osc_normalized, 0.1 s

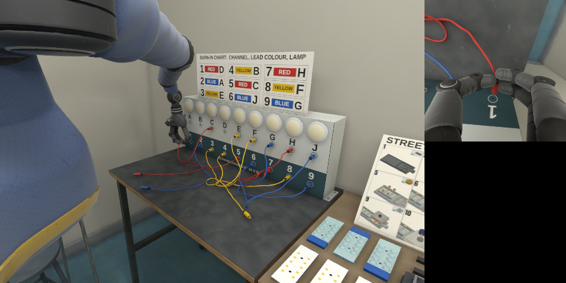R 1017 79 56, 10 -5 -99, 40 92 -1, 0, tips 0 -10 158, 15 9 158, -15 15 160. Base. Camera -148 -495 511, 89 31 -33, 32 -95 -1

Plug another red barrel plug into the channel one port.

[0.017, -0.008, -0.009, 0.000, 0.000, 0.000, 1.00, 0.000, 0.000, 0.000, 0.000, 0.000, 0.000, 0.000, 0.000, 0.000, 0.000, 0.000, 0.000]
